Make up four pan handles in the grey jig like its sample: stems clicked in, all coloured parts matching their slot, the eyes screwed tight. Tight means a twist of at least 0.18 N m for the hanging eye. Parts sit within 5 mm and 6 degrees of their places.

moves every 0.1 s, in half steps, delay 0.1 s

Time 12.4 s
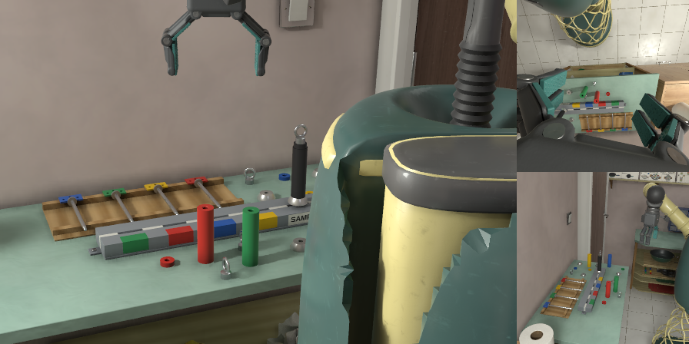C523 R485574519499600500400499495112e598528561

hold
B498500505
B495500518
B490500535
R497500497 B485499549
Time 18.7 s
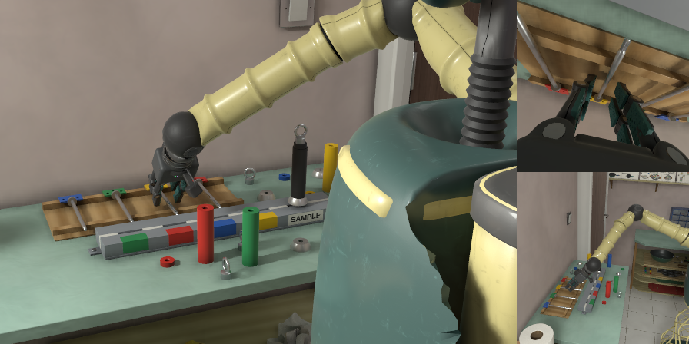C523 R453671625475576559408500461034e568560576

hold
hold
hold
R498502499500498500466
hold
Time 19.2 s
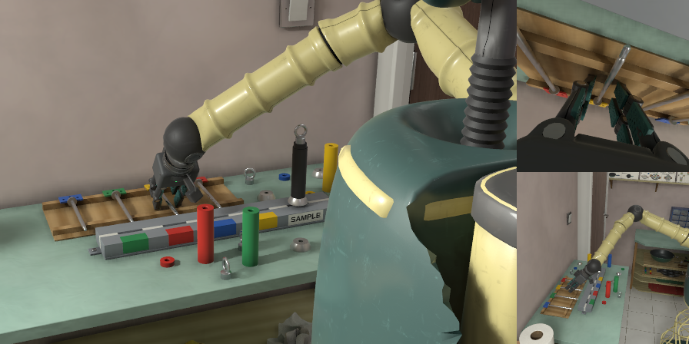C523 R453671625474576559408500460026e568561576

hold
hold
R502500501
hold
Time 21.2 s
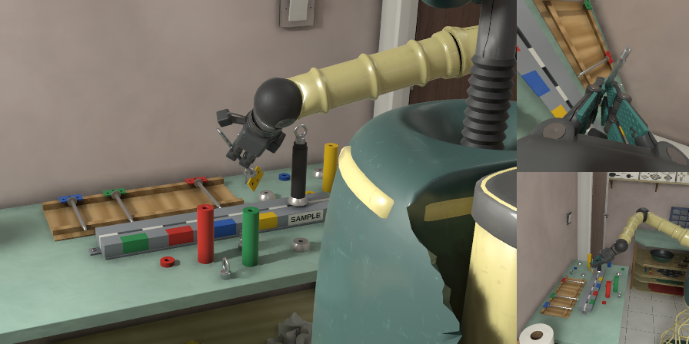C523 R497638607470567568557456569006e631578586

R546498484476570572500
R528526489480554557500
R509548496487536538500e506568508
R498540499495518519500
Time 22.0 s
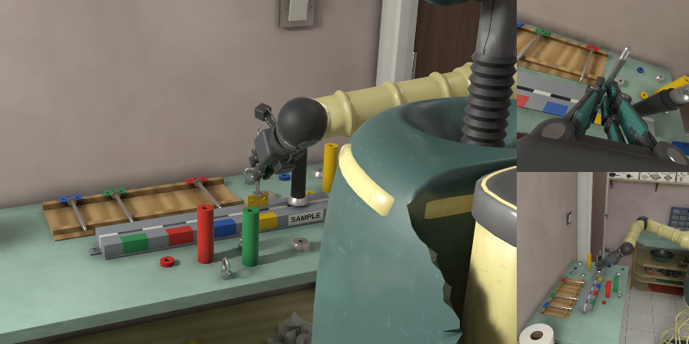C523 R503645604470564571592500539007e638594587

R499510498
R501518496
R501526498
R500532500
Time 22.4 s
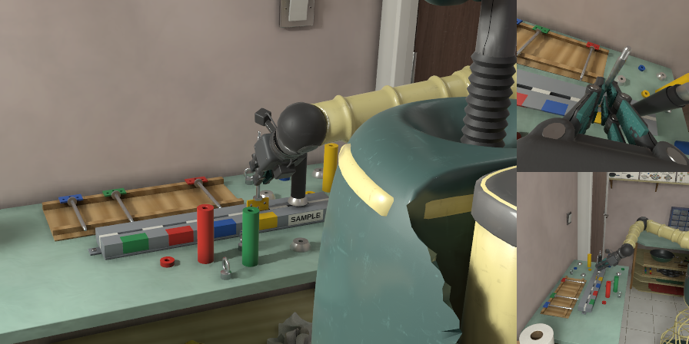C523 R503647604470563572592501539007e638595587

R500548500499498498500
R498560501
R496552501
hold
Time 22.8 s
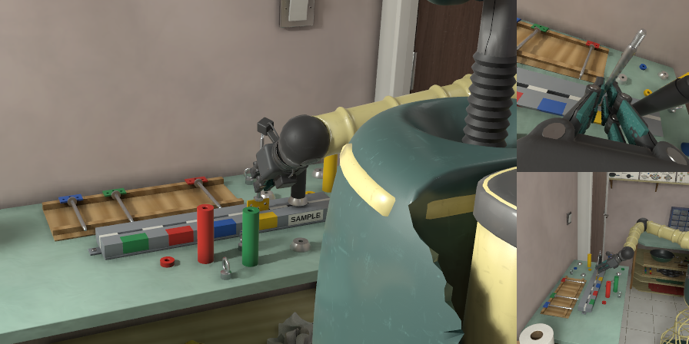C523 R503652604468562572592502539007e638598587

R499520504
R501502504
R501498502
hold
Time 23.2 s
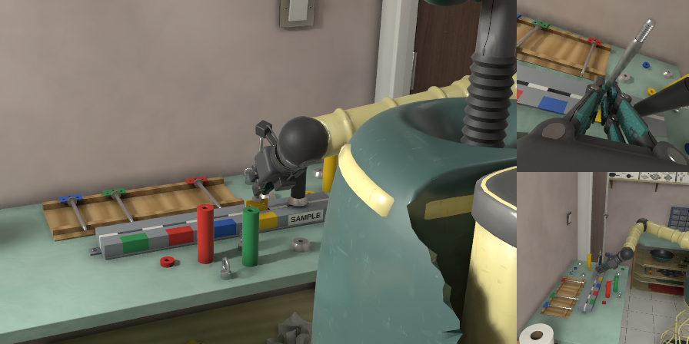C523 R503653604469564570592500539006e638597588

hold
R501496504495500496500
R500496506491500493500
R499504504
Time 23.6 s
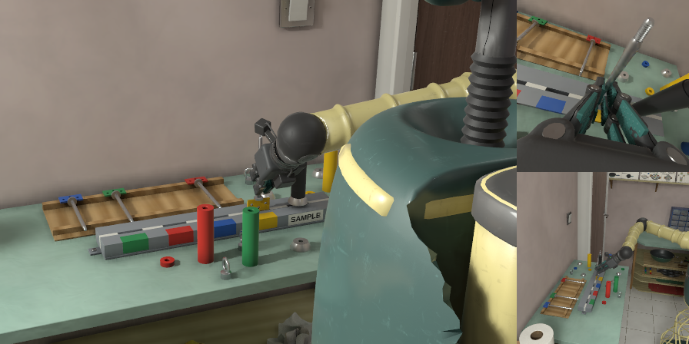C523 R504652605471568568592499539006e638596587

R498514499
hold
R501506498
R498502499
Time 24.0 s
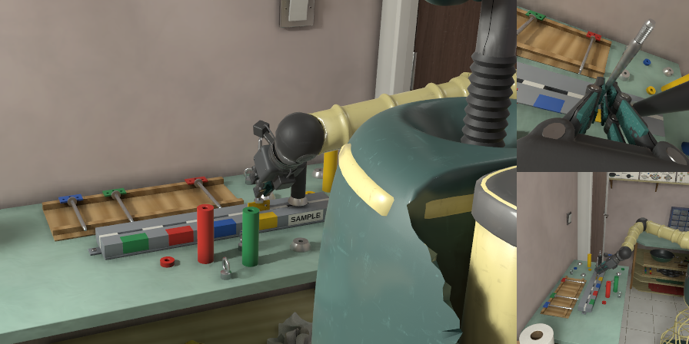C523 R503654605471567568592499540006e637597588

hold
R499502498
R499514498
R498526499
R498532499
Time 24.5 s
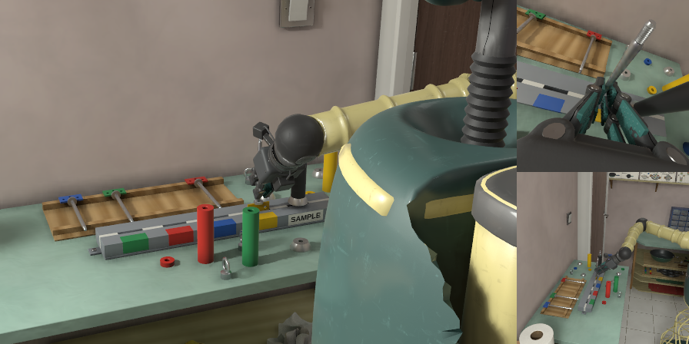C523 R503657605471567568592499540006e637598588

R500528500
R501522498
R500518500496500499500
R499506498e500508500
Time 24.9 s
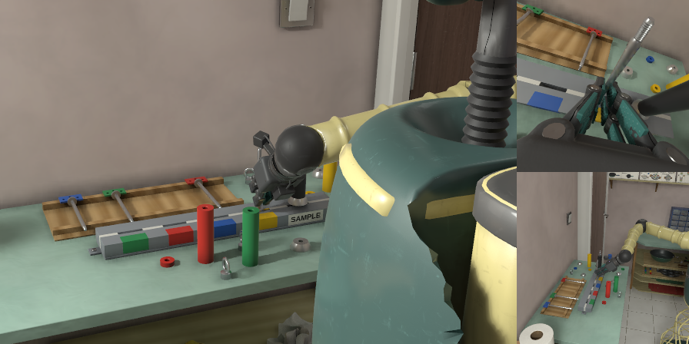C523 R503659605471566569592499539006e637600588

R499496498
R499494498
hold
hold
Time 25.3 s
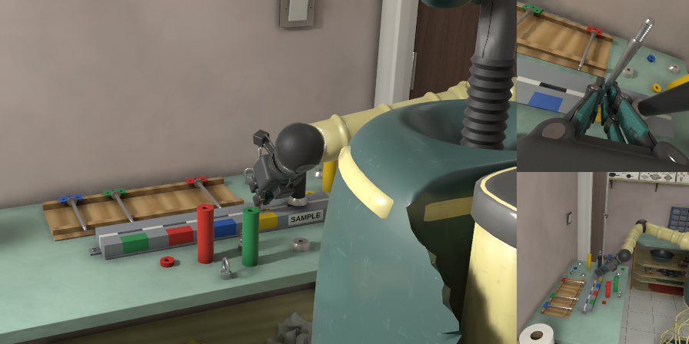C523 R503659605471568568592500539006e637600588

R501494498500500500528
hold
hold
hold
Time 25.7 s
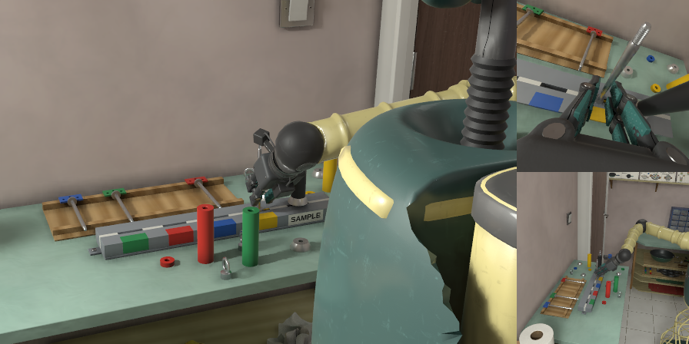C523 R503658605471568568592500539035e637600588

hold
hold
R503490488
R509470474
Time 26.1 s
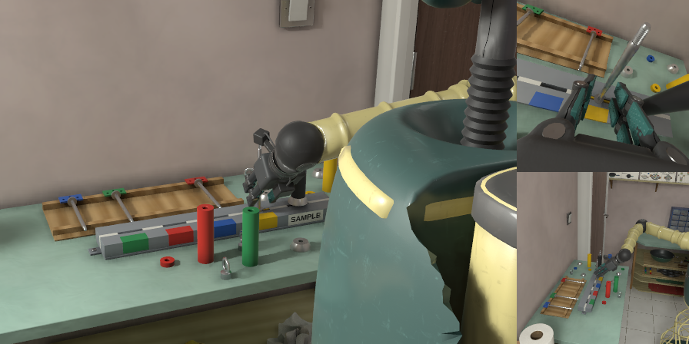C523 R504657603471568568592500539034e637599588

R513444466
R513418468
R507404481501498496500
R499394496502494492500e505440491
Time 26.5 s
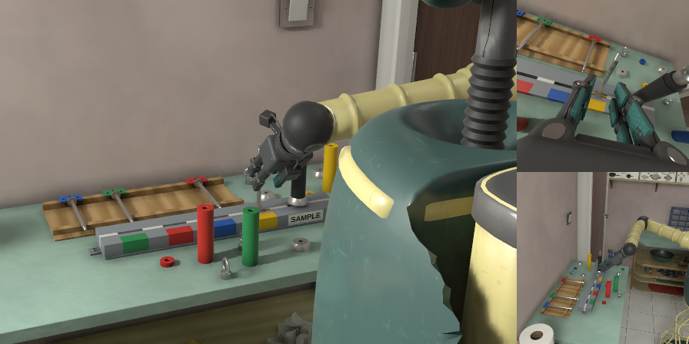C523 R506641598471567568592499540034e640590586

R489396509505482481500e501432490
R482402522513464462500e491420487
R473422532519448447500e478426488
R466456534521438439500
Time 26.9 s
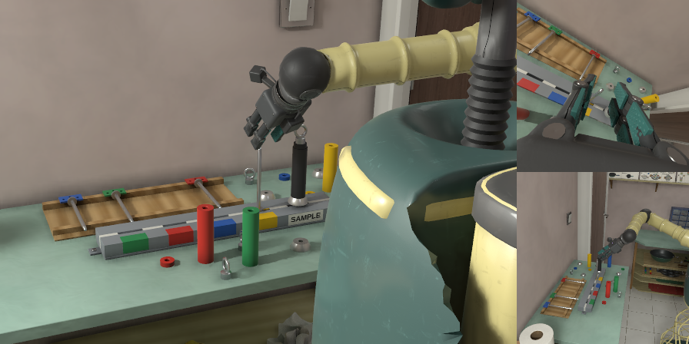C523 R503621602472569567575472560034e638574584

R465484538522432435500
R465502538524430436500
R465514536524430436500
R465526536524428434500e461474498
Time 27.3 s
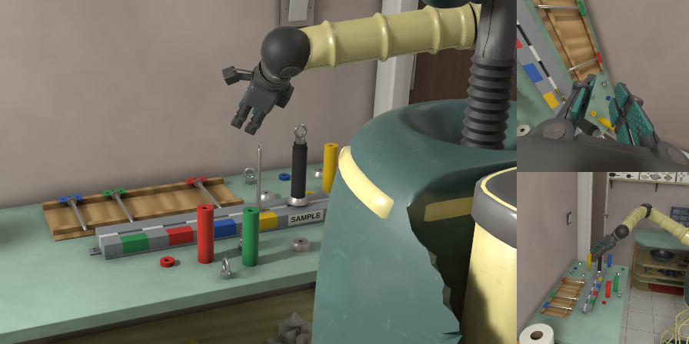C523 R494621612473571564505434575034e630564582

R465534538524426434500e459480499
R464540540524426434500e455480498
R463542537524426436500e451480497
R463548537524424436500e449484498
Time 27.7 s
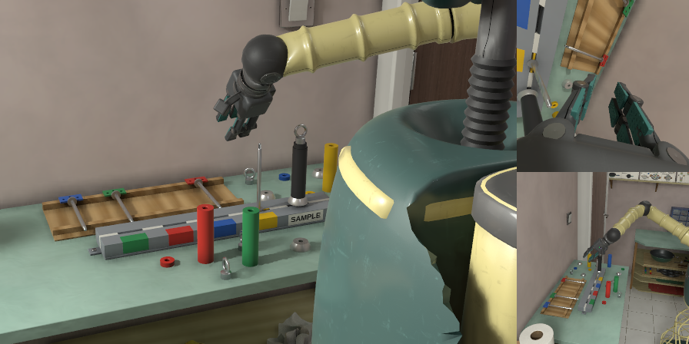C523 R486630621473573562436438545034e620559582

R463554537524422436500e439474494
R465562538524422436500e428458484
R463568536524422436500
R466578532520430441500
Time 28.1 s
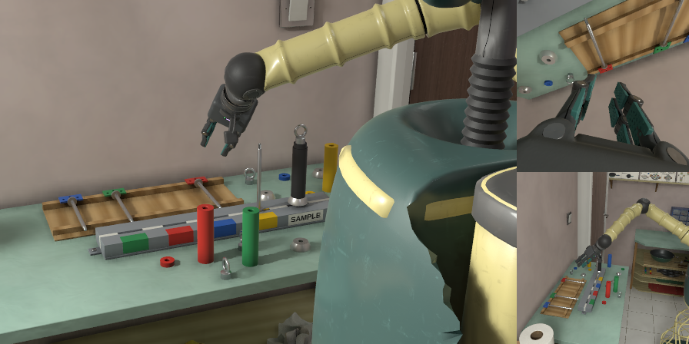C523 R478644629474576560404477488034e605553580

R473590530518440451500
R482586522513456466500
R490572508507476483500
R494544500502490492500
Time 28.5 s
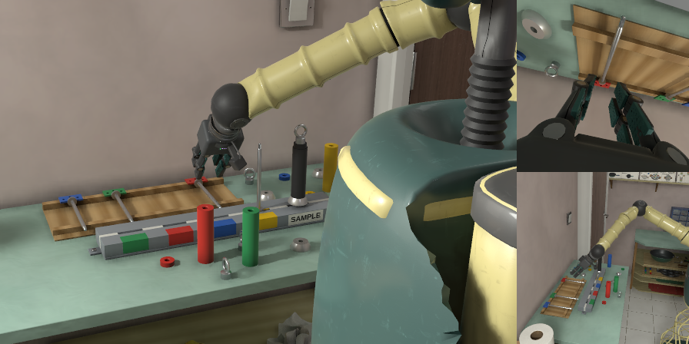C523 R475661633474577559408499461034e594557581

R499520498
hold
hold
hold
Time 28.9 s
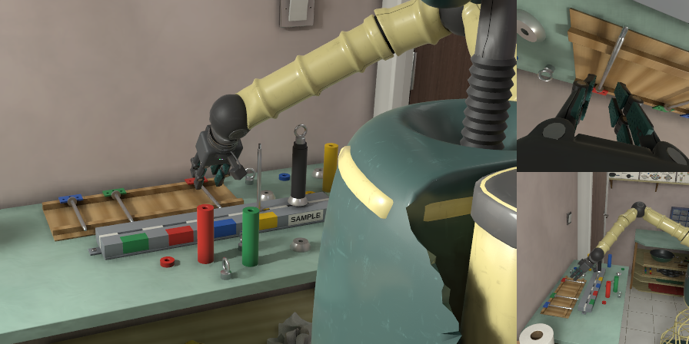C523 R475662633475577559408500460034e593559581

hold
R502500501
hold
hold
R500500500
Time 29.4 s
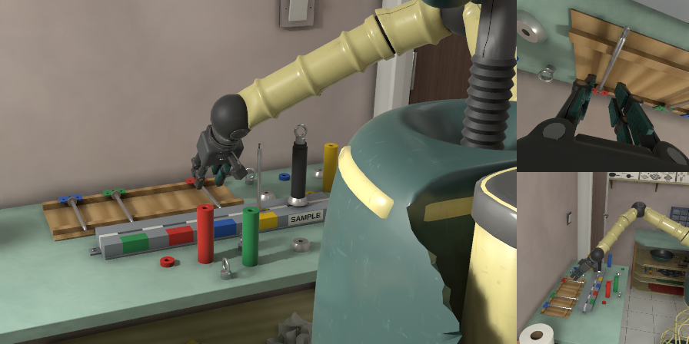C523 R475662633475577559408500460034e593559581

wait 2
R500518500e502516507
R502534501
R502540501
R500534500
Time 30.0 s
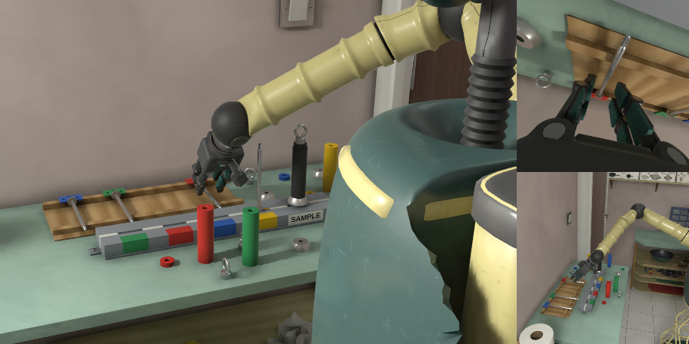C523 R475668634475577559408500460034e593563583

R498520499
hold
R501500498
hold
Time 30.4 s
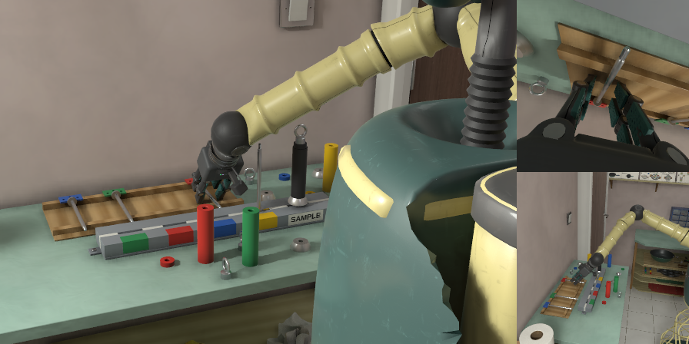C523 R475670634475577559408500460034e592564583

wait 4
R498498499
hold
hold
hold
R500500500502500501466
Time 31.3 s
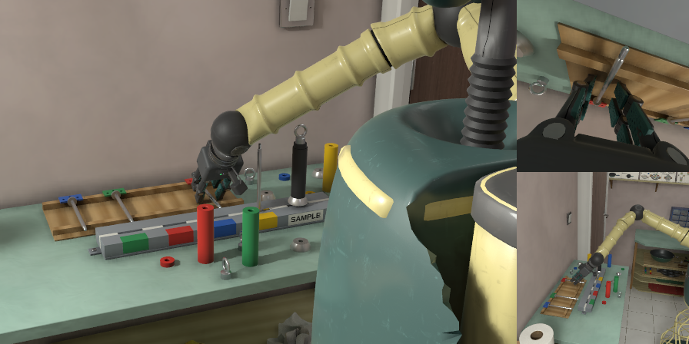C523 R475670634475577559408500460034e592564583

hold
hold
hold
hold
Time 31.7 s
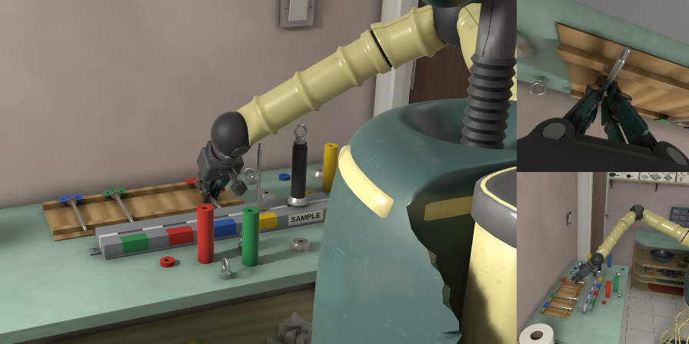C523 R475670634474576560408500460007e592564583

hold
R499484496496506505500
R497456487494516513500
R493438471491534526500e532502505
R488442453485554546500e536524512
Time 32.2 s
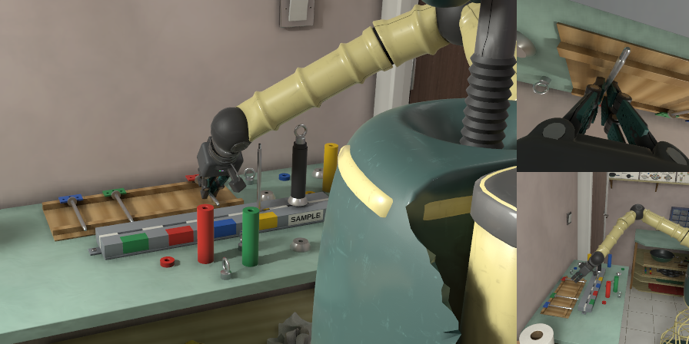C523 R474662630474576560404488474007e595563583

R486454446482568557500e528528512
R484462444479572563500
R483462441478574565500
R483464441478572565500
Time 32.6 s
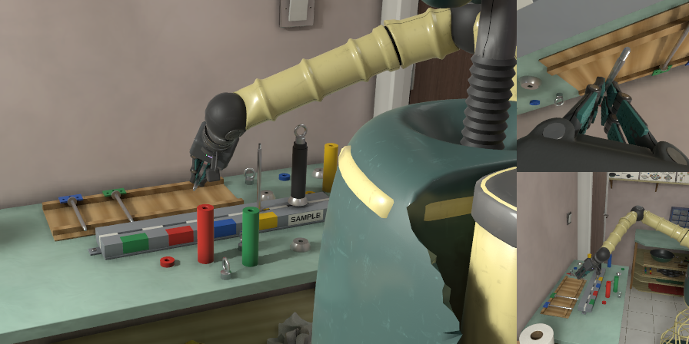C523 R471654620473574562416451522007e600569586

R485466442479572563500e503540511
R484466444478570565500e499548512
R484466444480570567500
R484466444479570569500
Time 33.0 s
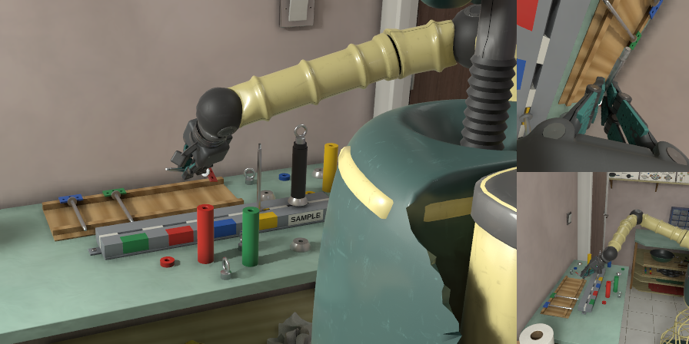C523 R468646607472571565471429565007e600578588

R483468441477570568500
R484470444477570570500e481554507
R484472444476570572500e477566508
R485482448475570574500
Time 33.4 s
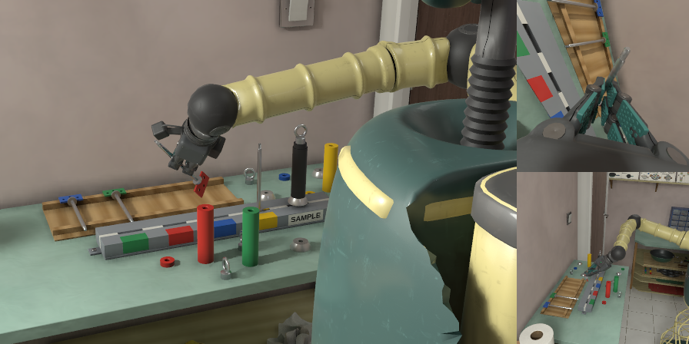C523 R465639595470567568545447572007e596590590

R487494457475570574500
R491518471479558563500
R495542486486540544500
R499544496493522525500
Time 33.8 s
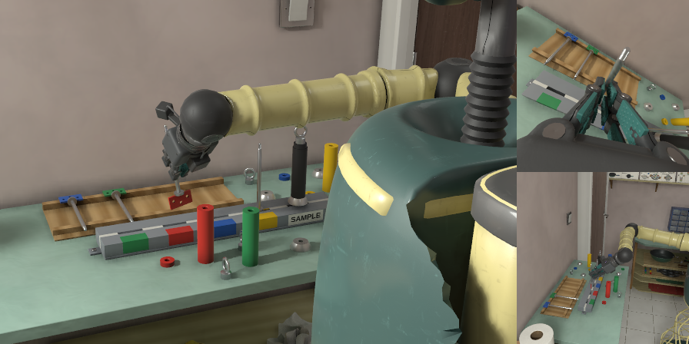C523 R462640587469564570589493545007e592606590

R497524497497508510500
hold
hold
hold
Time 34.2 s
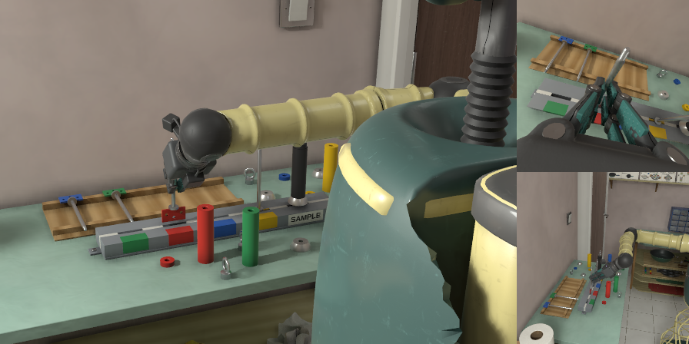C523 R462645586469564571592500540007e592609590

hold
R503506503
R503514503498500499500
R501520502
R500522500
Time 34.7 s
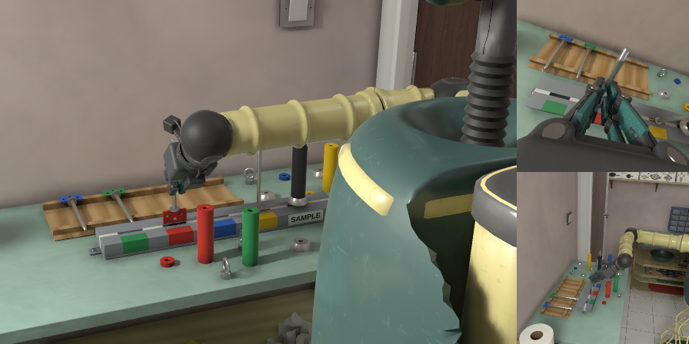C523 R462647587469564570592501540007e593610590

R500526500
R500528500e500520500
R500528500e499522498
R501526498e497520497
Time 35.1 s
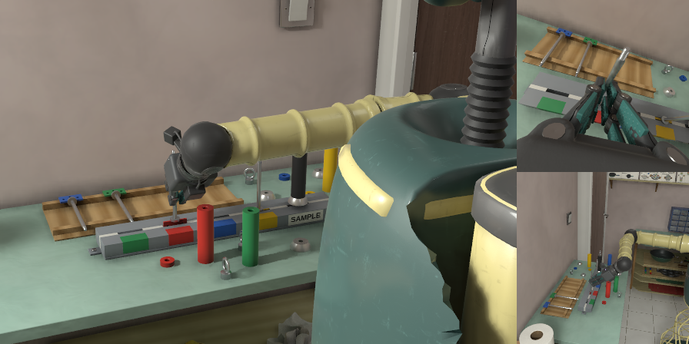C523 R462653587469564570592501540007e593614590

R500520500
R500516500
R500506500
R500496500
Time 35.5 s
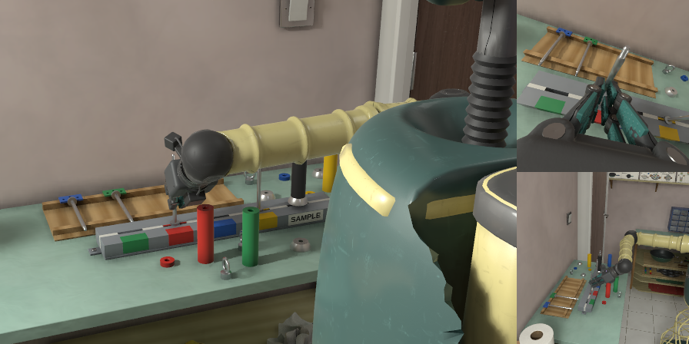C523 R462653587469563571592501540007e593614590

R500494500
hold
R500494500
hold
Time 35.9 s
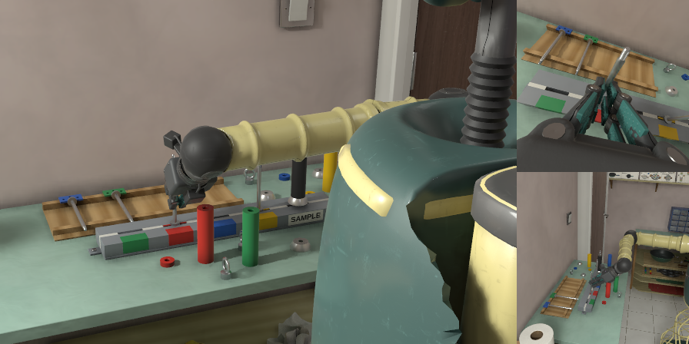C523 R462653587469565570592501540007e593614590

R500494500502500501527
hold
hold
hold
R501498496
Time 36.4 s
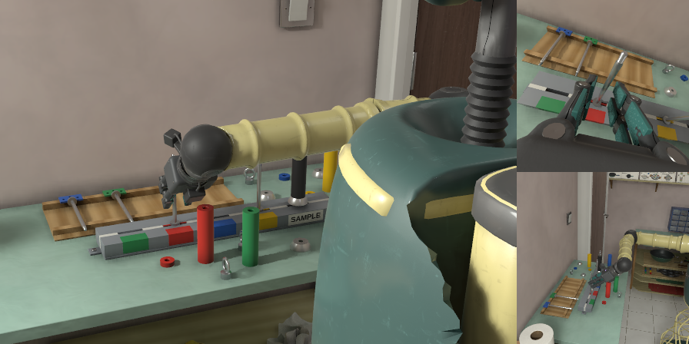C523 R462652587469564570592500540034e593613590

R507482481
R515460467
R516434465
R509412475501498496500
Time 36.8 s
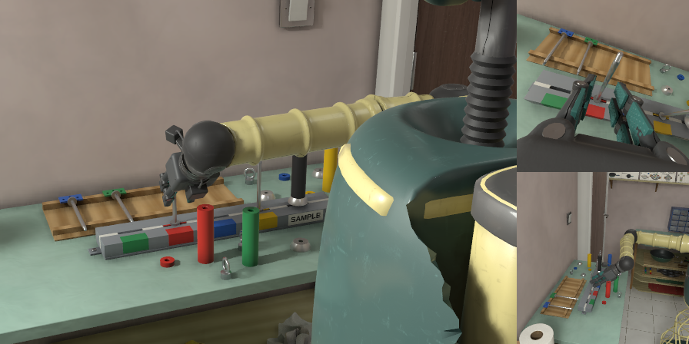C523 R465644581469564570592500540034e593609590

R495400496505484481500
R481402516513466462500e489406493
R471426529519452447500e490410491
R465452536521442437500
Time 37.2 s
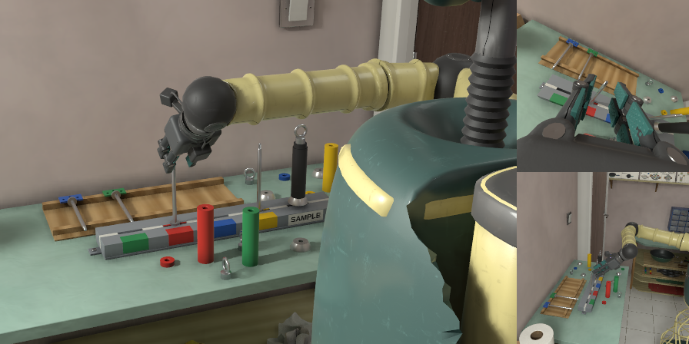C523 R463626583470565569581480555034e591591589

R463470537522436434500
R463484536523434432500
R463494537524432434500e478446483
R463502537522432434500e478454483
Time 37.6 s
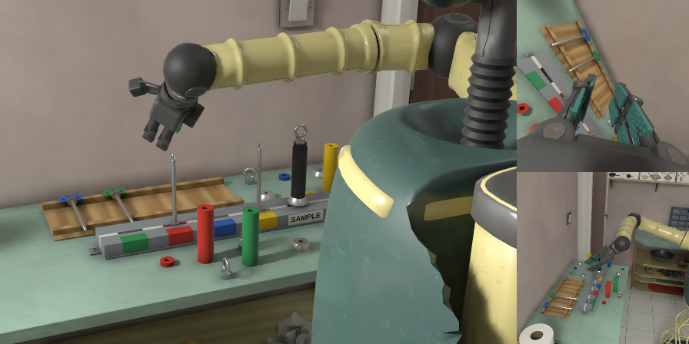C523 R455620591471568567527439574034e587574586

R463508537522432435500e474458482
R463510536522430435500e471466484
R463516536522430435500
R463524537521428437500
